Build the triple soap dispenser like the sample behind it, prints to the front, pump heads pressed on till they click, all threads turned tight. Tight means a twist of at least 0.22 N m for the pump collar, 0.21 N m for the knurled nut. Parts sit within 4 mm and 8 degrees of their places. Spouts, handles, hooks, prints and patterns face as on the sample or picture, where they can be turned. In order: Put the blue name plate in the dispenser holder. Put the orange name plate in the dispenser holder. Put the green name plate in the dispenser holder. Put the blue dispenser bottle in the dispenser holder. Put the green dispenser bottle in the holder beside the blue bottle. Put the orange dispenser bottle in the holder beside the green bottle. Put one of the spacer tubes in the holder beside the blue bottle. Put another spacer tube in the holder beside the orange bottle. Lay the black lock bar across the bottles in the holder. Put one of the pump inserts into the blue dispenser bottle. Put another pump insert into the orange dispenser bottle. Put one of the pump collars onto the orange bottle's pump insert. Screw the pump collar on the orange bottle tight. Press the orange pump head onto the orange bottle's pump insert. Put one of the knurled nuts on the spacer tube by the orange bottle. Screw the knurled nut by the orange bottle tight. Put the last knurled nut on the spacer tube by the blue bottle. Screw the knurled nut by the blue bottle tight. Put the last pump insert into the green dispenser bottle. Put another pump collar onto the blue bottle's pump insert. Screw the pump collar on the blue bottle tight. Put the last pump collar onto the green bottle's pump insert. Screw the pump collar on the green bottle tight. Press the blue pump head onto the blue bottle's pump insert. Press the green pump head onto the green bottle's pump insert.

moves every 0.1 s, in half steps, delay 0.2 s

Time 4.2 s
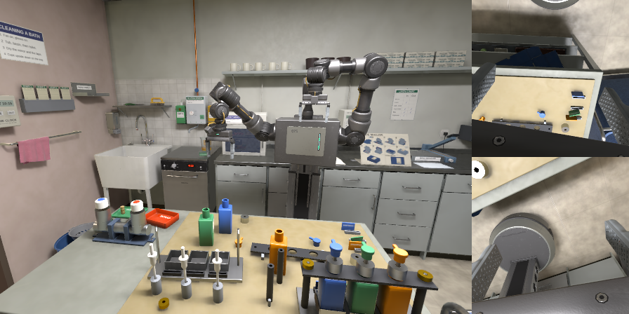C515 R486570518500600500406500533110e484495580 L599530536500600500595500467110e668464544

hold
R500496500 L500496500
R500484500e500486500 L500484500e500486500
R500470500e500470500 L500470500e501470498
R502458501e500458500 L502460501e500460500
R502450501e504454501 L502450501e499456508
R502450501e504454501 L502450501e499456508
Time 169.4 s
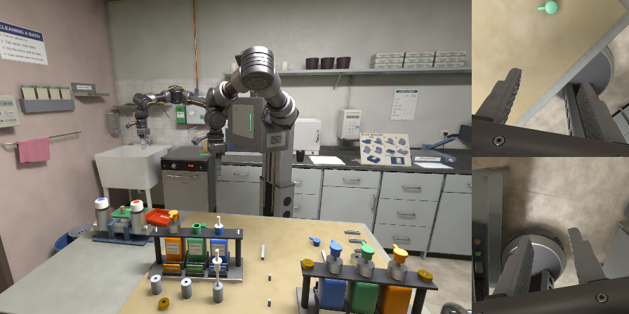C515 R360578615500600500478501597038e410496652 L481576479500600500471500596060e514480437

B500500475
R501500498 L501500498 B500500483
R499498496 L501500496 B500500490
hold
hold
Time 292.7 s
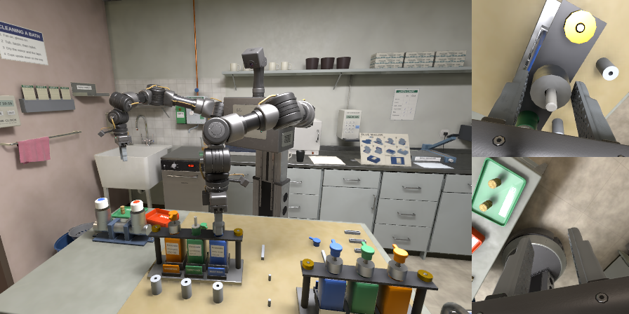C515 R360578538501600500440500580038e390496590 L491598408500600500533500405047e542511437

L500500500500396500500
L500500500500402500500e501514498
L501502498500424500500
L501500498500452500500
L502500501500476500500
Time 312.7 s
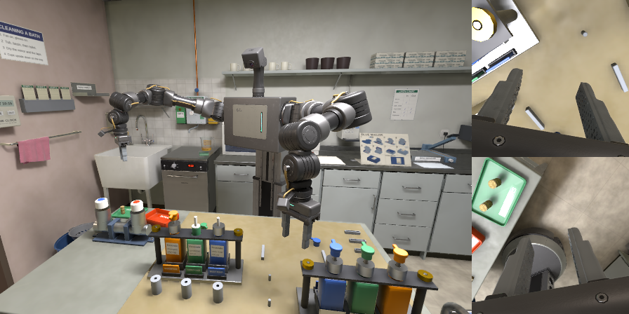C515 R361578538501600500440500580038e390496590 L553601393500600500426500567058e598512430

L608550531500404500500
L596550533500416500500
L575550528500436500500e563520526
L547548518500460500500
L522548510500480500500
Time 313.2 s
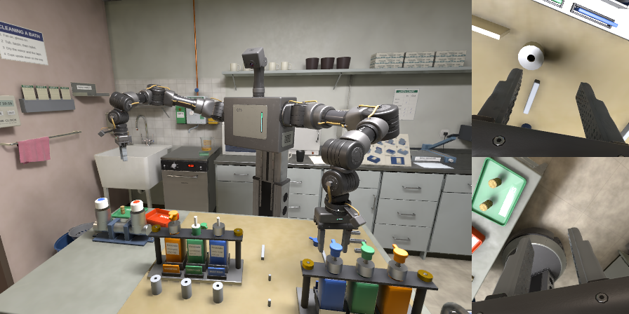C515 R361578538500600500440500580038e390496590 L580614401500600500400500491058e622521437

L507554505
L500544500
L500522500
L500504500
hold
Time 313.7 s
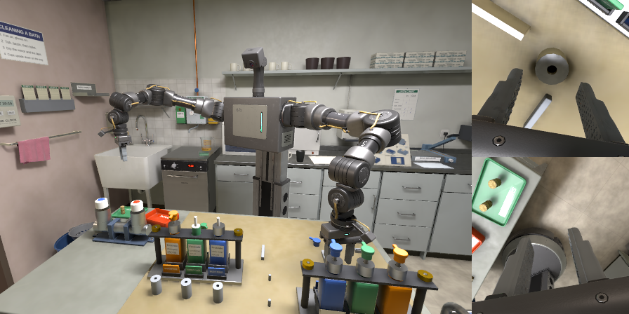C515 R360578538501600500440500580038e390496590 L583625402500600500402500482058e622525437

hold
hold
L501522492
L503542486
L501544490
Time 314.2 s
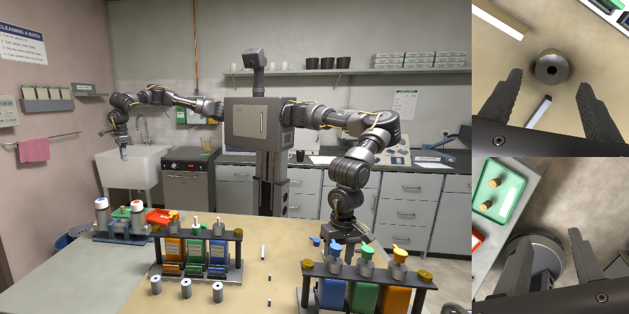C515 R360578538500600500440500580038e390496590 L583627402500600500402500482058e622526437

L499534496
L500518500
hold
hold
L500500500500500500460
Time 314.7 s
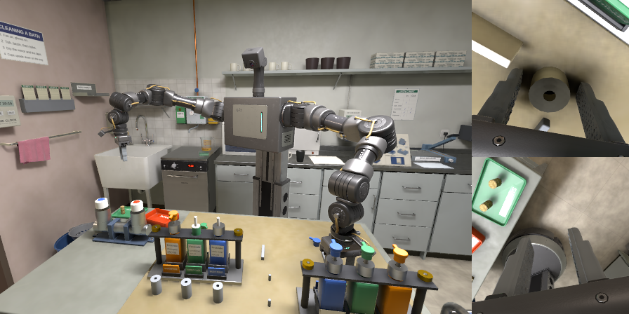C515 R361578538500600500440500580038e390496590 L583635400500600500402500482058e619530436

L500500500500500500460
L500500500500500500460
L500500500500500500460
hold
hold
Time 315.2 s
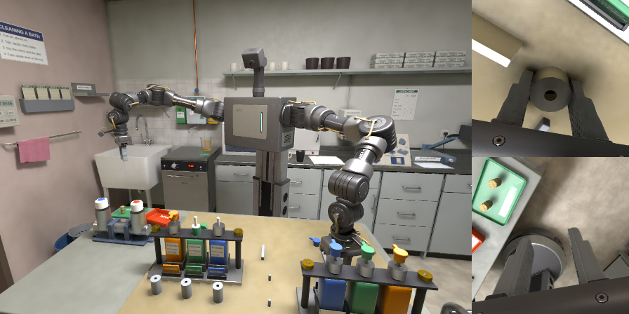C515 R361578538500600500440500580038e390496590 L583635400500600500402500482037e619530436

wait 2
L499474502500498500500
L493448502500494500500
L470438502500476500500
L441438505500454500500
L411432505503434499500e450474480
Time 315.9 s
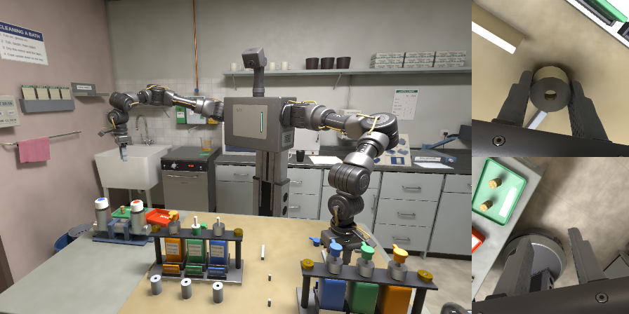C515 R361578538500600500440500580038e390496590 L580626400500600499403499474037e620526436

Re500502500 L394428506502420501500e433468475
L385426509500414500500e421454477
L386426511500412500500e410444479
L387428509502412501500e400440484
L387430508502410501500e401442491
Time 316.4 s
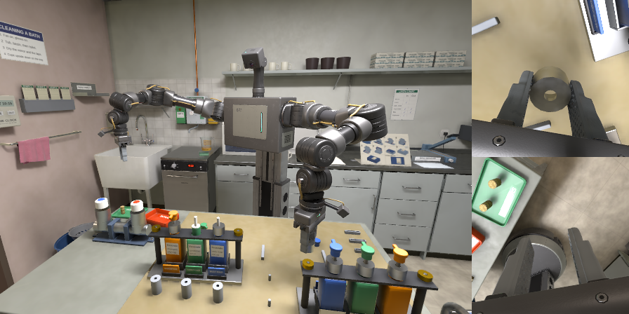C515 R360578538500600500440500580038e390497590 L552606402500600499446499416037e602516430

L383432508500408500500e392442499
L383436508500408500500e390448506
L378440509500406500500e387458514
L376446510500404500500e378462523
L374456509500402500500e371476531
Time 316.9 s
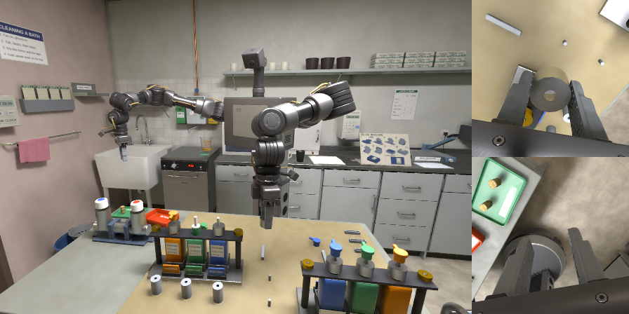C515 R361578538500600500440500580038e390497590 L520588405500600500528500404037e572501431

L372466509500400500500e367490541
L371486511499400502500e360512549
L377502508499404502500e356534562
L401516506500420500500e368546569
L429518503498444499500
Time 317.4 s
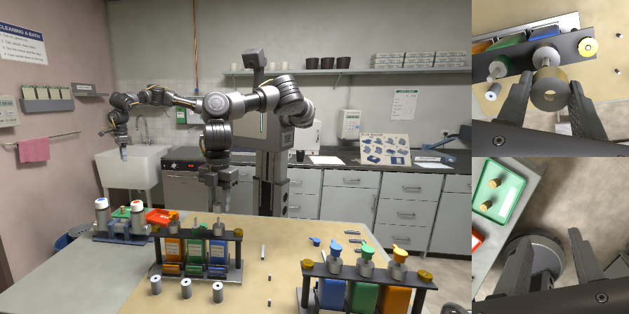C515 R361578538500600500440500580038e390497590 L485582407500600501594500466037e534501443

L464512500497472501500
L489504501
L503500497499498502500
L505500498
hold
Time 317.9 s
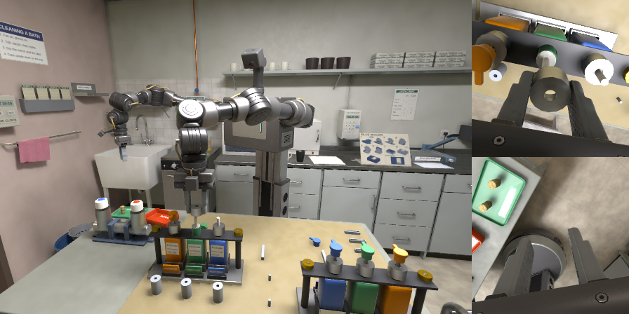C515 R361578538500600500440500580038e390497590 L476584408500600500600500491037e520508452

hold
hold
hold
hold
hold
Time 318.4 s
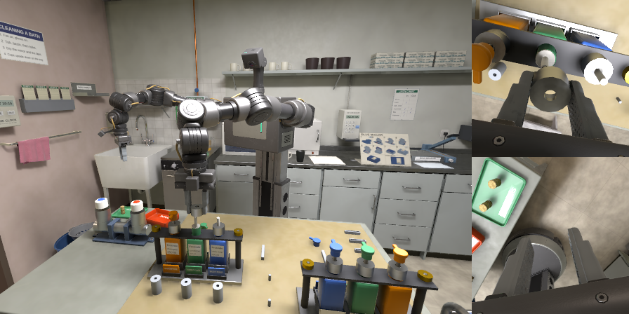C515 R360578538501600500440500580038e390497590 L475584408500600500600500491037e521508452

L502500501
hold
hold
hold
L495502507
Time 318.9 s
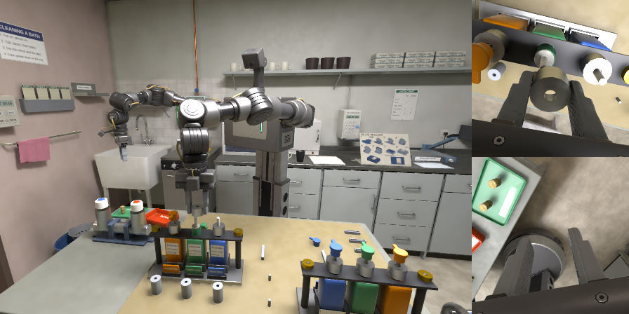C515 R360578538501600500440500580038e390497590 L476584408500600500600500491037e521508451

L489508513
L490510511501500498500
L493512508
L495520502
L499530502
L502532501
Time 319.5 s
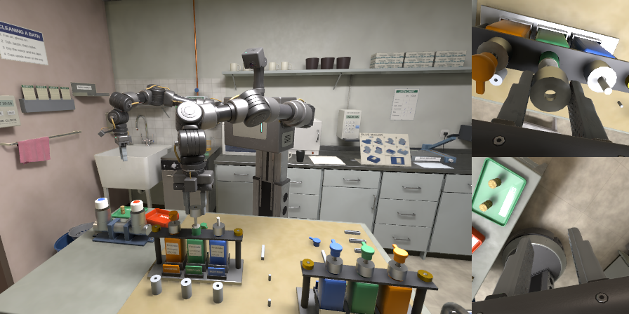C515 R360578538501600500440500580038e390497590 L474587410501600500600499491037e518511453

L501530498
L501526498
L500524500
L500514500
hold
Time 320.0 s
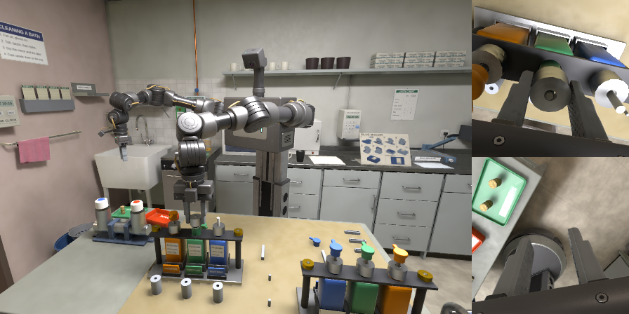C515 R361578538500600500440500580038e390497590 L474594410501600501600499491037e518515453

L501502498
hold
L502502501
hold
L502504501
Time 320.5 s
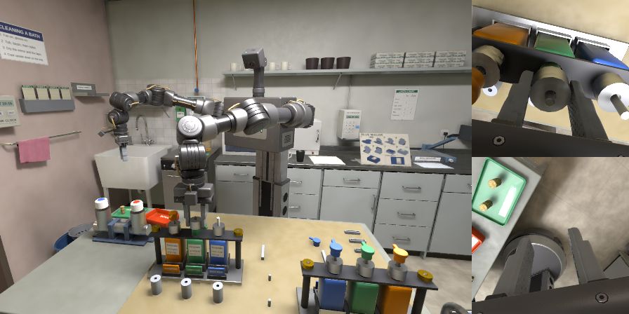C515 R361578538500600500440500580038e390497590 L474596410500600500600500491037e518516453

L500506500
L500512500
L500516500
L502518501
hold
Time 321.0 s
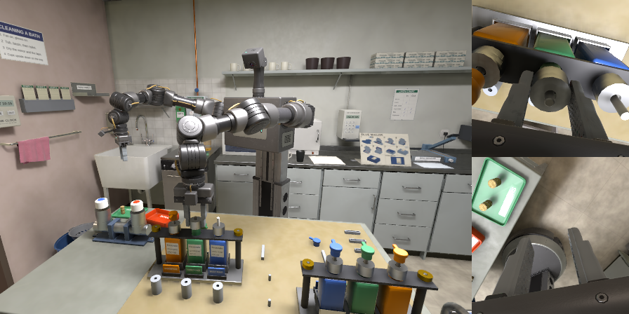C515 R361578539500600500440500580038e390497590 L474596410500600500600500492037e518517453

hold
L503494499
L502470501
L501448498
L502440501
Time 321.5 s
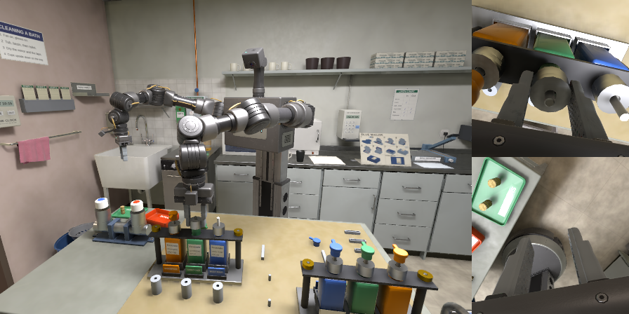C515 R360578538500600500440500580038e390497590 L474595410500600500600500491037e519515452

L508454494
L515474488
L512492489
L505498491
Le506492494
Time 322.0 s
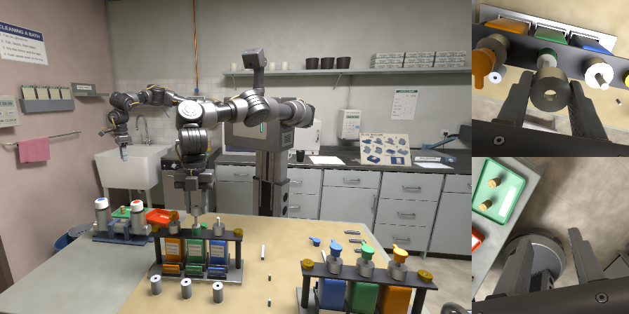C515 R360578539500600500440500580038e390497590 L476584408500600500600500491037e519509453

hold
L501498504499500502500
hold
L501500498
hold
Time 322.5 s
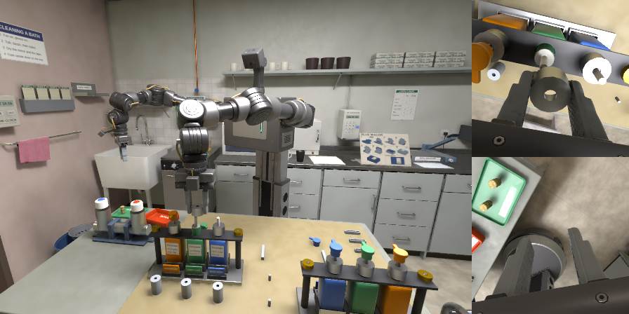C515 R360578538501600500440500580038e390497590 L476584408500600500600500491037e521508451

hold
hold
hold
L496504505503500499500
L490508511504500499500
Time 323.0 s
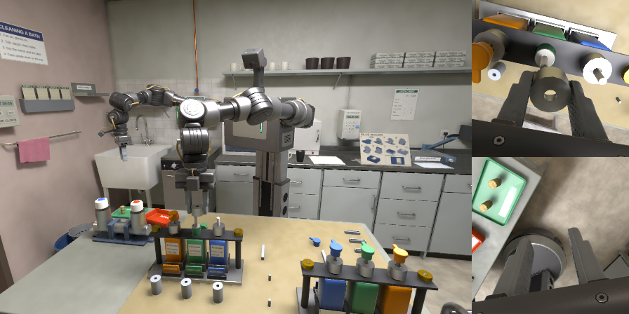C515 R360578538501600500440500580038e390497590 L476584408500600500600500491037e521508451

L488510511504500499500
L491510507503500499500
L497514503
L500516500
L503512499
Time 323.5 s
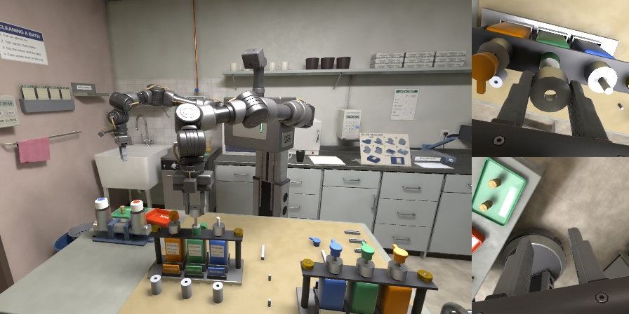C515 R360578538501600500440500580038e390497590 L473586410501600503600500491037e517512455

hold
hold
hold
L499512502
L500526500
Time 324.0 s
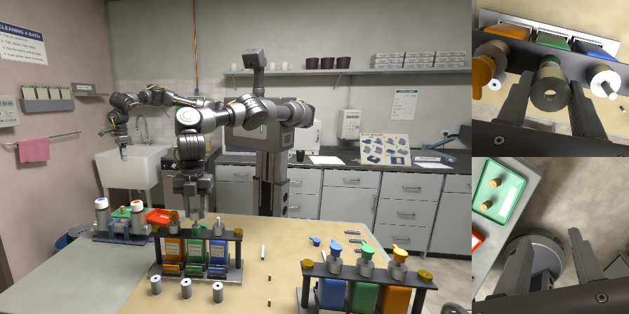C515 R360578538500600500440500580038e390497590 L474589410501600503600500491037e517513455

L501526498
L501516498
L500506500
hold
hold
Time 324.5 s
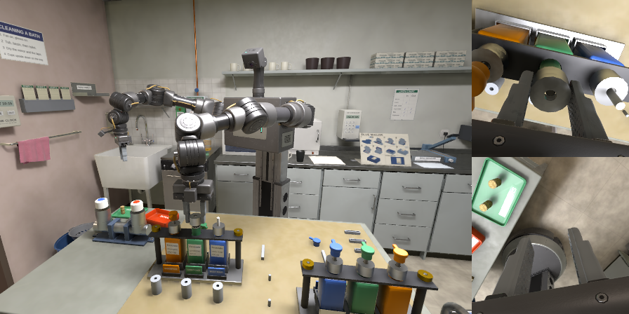C515 R360578538500600500440500580038e390497590 L474593410501600503600500491037e516516454

L502508501
L502516501
L500516500
L501512498
L500508500
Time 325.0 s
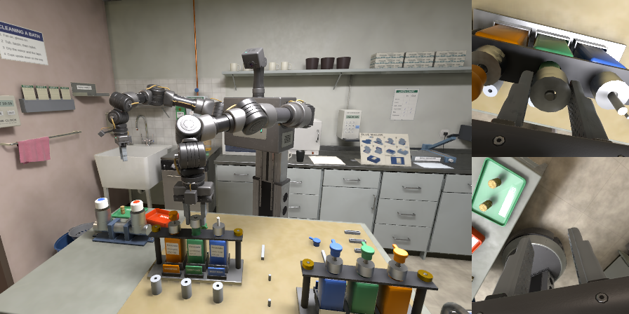C515 R360578538500600500440500580038e390497590 L474595410501600503600500491037e517517454

hold
hold
hold
L502506501
L502510501
L500508500
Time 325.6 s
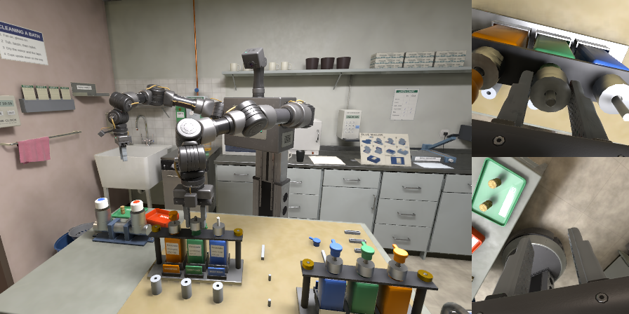C515 R360578538500600500440500580038e390497590 L474597410501600503600500491037e516518454

hold
hold
hold
hold
L500502500502516501500
L500502500501536503500
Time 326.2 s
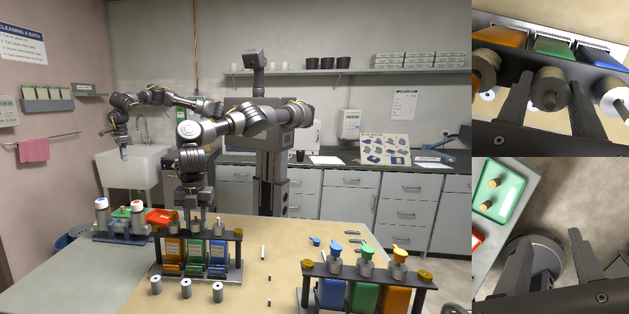C515 R361578538500600500440500580038e390497590 L474598410501600503600499491037e516519454

L500502500501566503500
L500502500501592503500
L500502500501602504500
L500500500502604505500e511486491
L498500499502604505500e503500497
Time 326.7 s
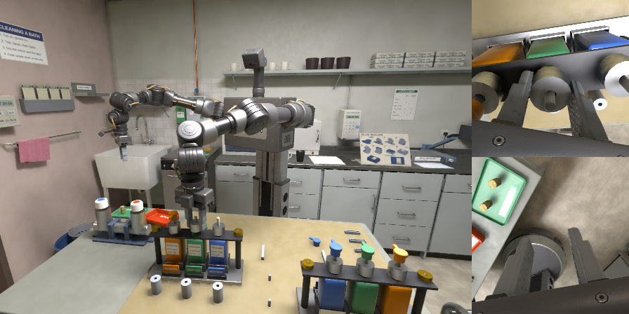C515 R361578538500600500440500580038e390497590 L474598410502600503580500440037e519514452

L497502501502604505500e503502497
L497502501502606505500e504500499
L499500502503606503500e500500500
L499500502503606503500e499502502
L499500502505604504500e500500500
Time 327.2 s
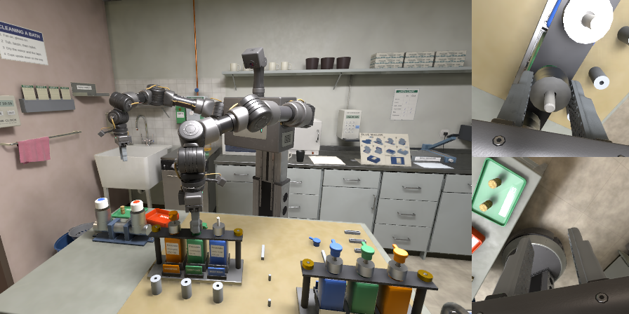C515 R361578538500600500440500580038e390497590 L474598410501600502493502400037e520514452

L501500503505604504500e501502498
L501500504503606503500e499504497
L501500503503606503500e499502497
L501500503503606503500e501498498
L501500503501604503500e499502497
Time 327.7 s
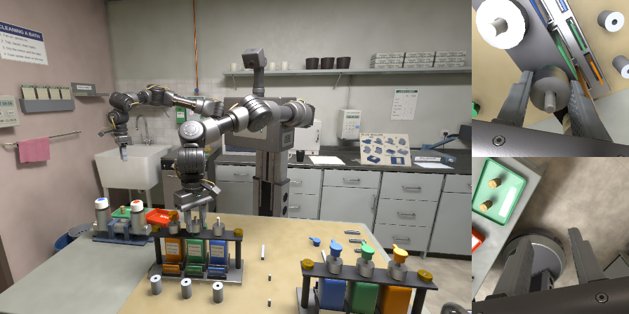C515 R361578538500600500440500580038e390497590 L474598410501600503413502451037e520514452

L501500503501604503500e498502499
L502498501503604503500e500498500
L499498502502606505500e503502499
L499498502502604505500e502502501
L499498502502604505500e504496499
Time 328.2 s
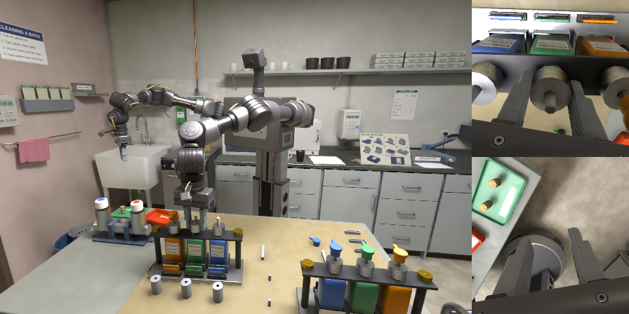C515 R360578538500600500440500580038e390497590 L474599410501600503411500546037e520514452

L499498502502604505500e504498499
L499498502502606505500e503502497
L499498502503604503500e498502499
L501498503505606504500e501500498
L501498503505604504500e501500496
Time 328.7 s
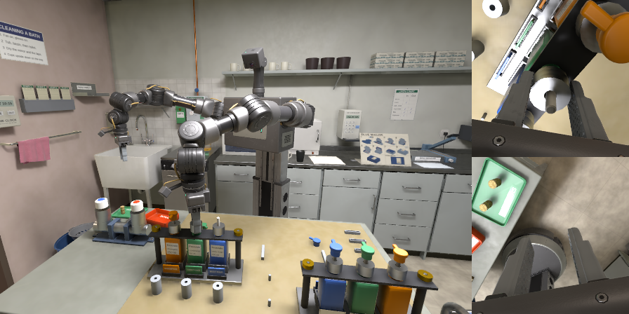C515 R360578538500600500440500580038e390497590 L474599410501600502490498599037e520514452

L501498503503604503500e501500498
L501498503503604503500
L501498503503598503500
L501498503504562501500
L501496503502522501500
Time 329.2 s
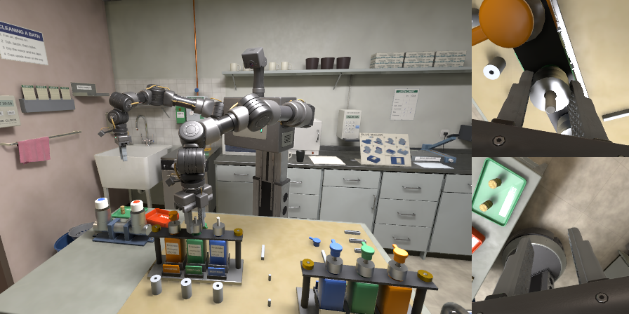C515 R360578538500600500440500580038e390497590 L474599410500600502577498564037e521511451

hold
hold
L501496503502500501510
hold
hold
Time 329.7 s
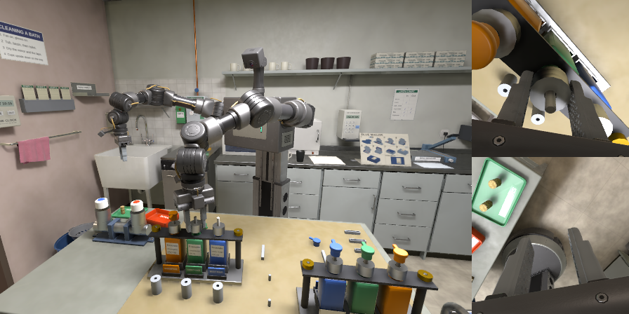C515 R360578538501600500440500580038e390497590 L474599410500600503588498548037e521510451

hold
L502502501501492498500
L501502498499454497500
L501500498499412497500e490532505
L502500501499394497500
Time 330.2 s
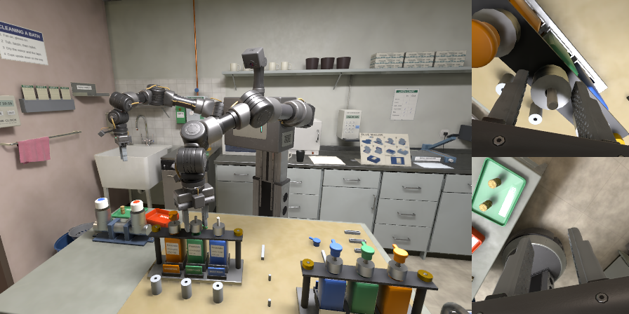C515 R360578538500600500440500580038e390497590 L474598410501600503584498554047e521510451

L501502503501392496500
L500500500499392496500
L500500500499392496500e490514511
L502500501499392496500e497502501
L502498501499392497500e501500496
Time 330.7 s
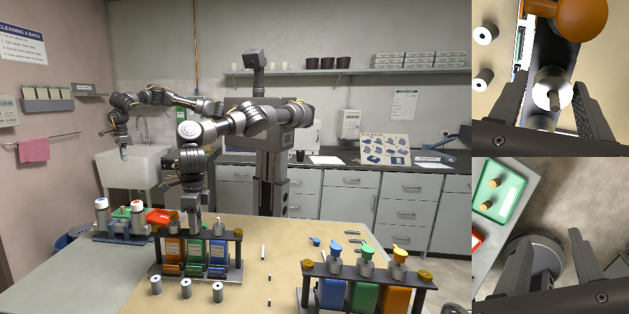C515 R360578538501600500440500580038e390497590 L474599410501600503490497599047e517519454

L500500500499390497500e500502500
L500500500499390496500e499498502
L499500502499390496500e497500501
L500498500499392497500e503498497
L500500500499392497500e499502497
